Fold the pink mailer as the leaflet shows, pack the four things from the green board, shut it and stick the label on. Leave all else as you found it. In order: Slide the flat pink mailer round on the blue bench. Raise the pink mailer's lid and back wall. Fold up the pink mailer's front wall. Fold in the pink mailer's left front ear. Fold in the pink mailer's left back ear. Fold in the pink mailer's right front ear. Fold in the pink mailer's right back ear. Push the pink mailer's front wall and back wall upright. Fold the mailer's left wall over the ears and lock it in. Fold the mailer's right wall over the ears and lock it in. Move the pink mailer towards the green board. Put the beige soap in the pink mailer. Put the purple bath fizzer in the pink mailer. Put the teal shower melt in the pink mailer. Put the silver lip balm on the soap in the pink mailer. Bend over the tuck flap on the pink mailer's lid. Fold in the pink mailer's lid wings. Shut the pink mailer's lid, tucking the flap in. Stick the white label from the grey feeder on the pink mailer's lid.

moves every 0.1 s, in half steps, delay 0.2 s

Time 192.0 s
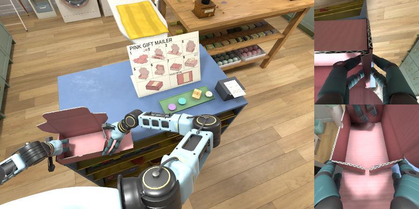C556 R442702331432572485479500598112t518427627i519575626m481570629r481431629e545634313 L390701323490588546402499481003t519510632i519491630m481493627r481513634e338652247

L500510500
R500500500 L503504503499500496500
R504500501 L508502506
R511500501 L515502508499502496500
R516500499 L520504510499504496500
R520500498 L523504511499504498500
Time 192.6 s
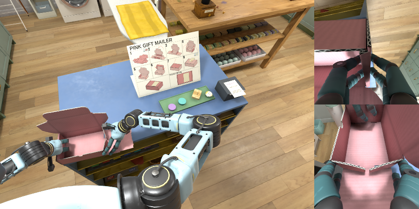C556 R442702332432572485478500598112t518427627i519575626m481570629r481431629e545634313 L390701324490589545402499482004t519510632i519491631m481493628r481513634e338652247

R520500498 L523504511499504498500
L518504509
hold
hold
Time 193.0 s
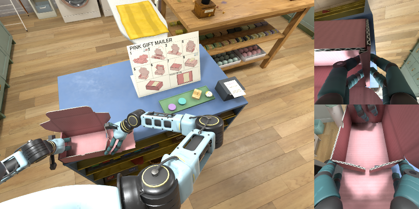C556 R445702332432572486479500598112t518427628i519576626m481570629r481431629e547633311 L393701325492589545401499484004t519510632i519490631m481493628r481513634e340653250

R499500496
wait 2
Lt500512500i500493500
Lt500512498i500493499
Lt500510497
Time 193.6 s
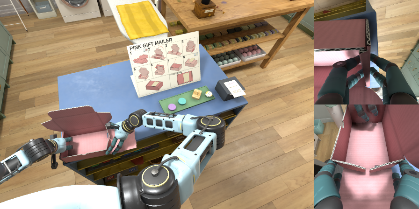C556 R446702332432572486479500598112t518428628i519576626m481570629r481431629e548633311 L394701326492589545401499485005t519511632i519490631m481493627r481514634e341654250

L500504500499500498500t500507499i500496500m500513493r500491498
Lt500500501i500500501
Lt500497502i500502501r500490497
hold
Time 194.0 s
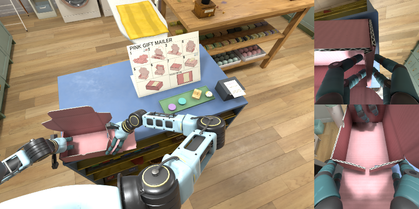C556 R446702332432572486479500598112t519428628i519576626m481570629r481431629e548633311 L394701326492589545401499485022t519522630i519484630m481495627r481516635e341654250

hold
hold
hold
L500506500511500501500
L500508500521500501500
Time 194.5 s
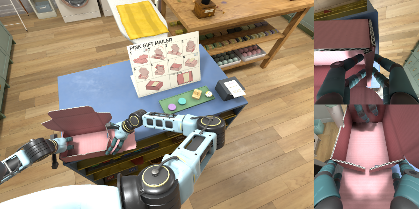C556 R446702332432572486480500598112t519428628i519576626m481570629r481431629e548633311 L394701326492589545401499485017t519519632i519486631m481495627r481516634e341654250

L500510500531500505500
L500510500531500505500
L500508500525502505500
L499506498
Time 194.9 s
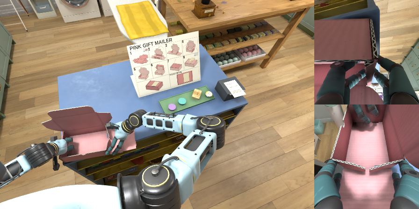C556 R446702332432572486480500598112t519428628i519576626m481570629r481431629e548633311 L394702326490582556401499484016t519519632i519486631m481495627r481516634e340655247

hold
L499504498502500499500
hold
hold
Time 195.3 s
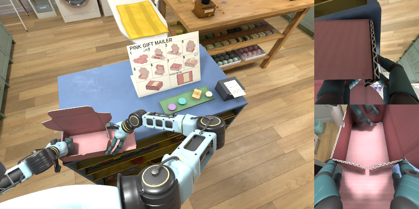C556 R446702332432572486480500598112t519428628i519576626m481570629r481431629e548633311 L394702326490578561401499485016t519519632i519486631m481495627r481516634e340655245

L500506500509500501500
L500508500518500503500
L500508500518500503500
hold
hold
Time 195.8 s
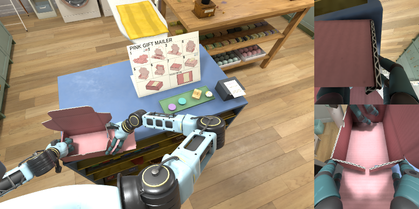C556 R446702332432572486480500598112t519428628i519576626m481570629r481431629e548633311 L394702327488574566401499484016t519519632i519486631m481495627r481516634e340656243

L500504500502502499500
hold
hold
Lt499491499i500509498
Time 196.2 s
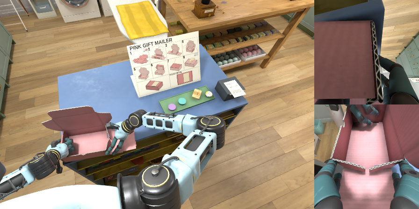C556 R446702332432572486480500598112t519428628i519576626m481570629r481431629e548633311 L394702327488573568401499484016t519519632i519486631m481496627r481516634e340656243

Li500515493
Lt499492499i500515493
Lt500488497i500513493
Lt500484495i500515492
Lt500480493
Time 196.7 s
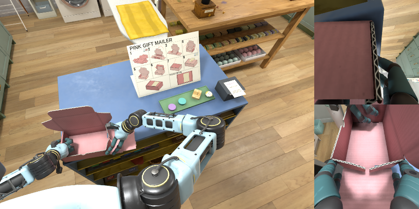C556 R446702332432572486480500598112t519428628i519576626m481570629r481431629e548633311 L394702327488573568401498485004t519514633i519494628m481495627r481516634e340656243

Lt500477491
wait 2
Lt500495497
Lt500493495
Lt500490493
Lt500486491
Lt499481490r500489497
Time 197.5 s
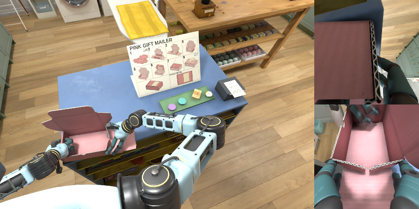C556 R446702332432572486480500598112t519428628i519576626m481570629r481431629e548633311 L394702327488573568401498485004t519514632i519494628m481495627r481516634e340656243

Lt499477490
L500504500504500501500
L500508500511500501500
L500510500515500501500t501494500
L500512500517500501500t501492500
Lt501488499
